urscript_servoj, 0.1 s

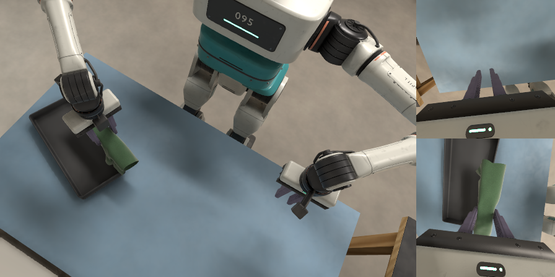R joints 104 38 -111 91 -79 77 -22, 507 -206 96, 0 1 -100, -95 32 0, 45. L joints 105 68 -100 113 -83 91 -135, 409 323 141, 0 0 -100, 0 -100 0, 26. Torso joints 335. Base. Camera 692 132 906, -38 -9 -92, -49 86 12
servoj([1.8161, 0.6668, -1.9376, 1.5834, -1.3747, 1.3523, -0.3879]) # right
rq_move(166) # right
servoj([1.8379, 1.1798, -1.7537, 1.9677, -1.4478, 1.5911, -2.3612]) # left
rq_move(204) # left
set_torso([0.335])
set_base([0.000, 0.000, 0.0000])

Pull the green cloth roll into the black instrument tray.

servoj([1.8207, 0.7640, -1.9484, 1.5980, -1.3941, 1.3629, -0.4259]) # right
rq_move(185) # right
servoj([1.8378, 1.1801, -1.7541, 1.9676, -1.4486, 1.5911, -2.3616]) # left
set_base([0.000, 0.000, -0.0001])
